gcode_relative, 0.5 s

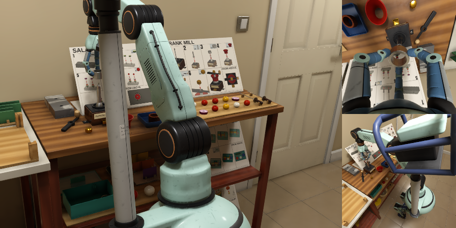R 549 37 209, 0 -1 -100, 71 70 -1, 43, tips 0 -30 146, 25 15 146, -25 15 146. Base. Camera -824 517 600, 80 -48 -37, -50 -86 4

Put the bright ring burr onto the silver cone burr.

G91 G1 X-0.4 Y1.7 Z-7.9 A0.0 B0.4 C0.5 S27.8
